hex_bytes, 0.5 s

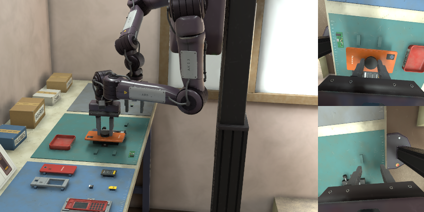R -85 696 1785, 0 100 0, 99 0 -11, 51. L -185 712 1580, 0 100 1, -100 0 9, 34. Base. Camera 775, 1 36 93, 100 -3 0

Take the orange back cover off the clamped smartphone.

2E36EE8A58068107D1C6EAB77E899F800800800FFF800800800
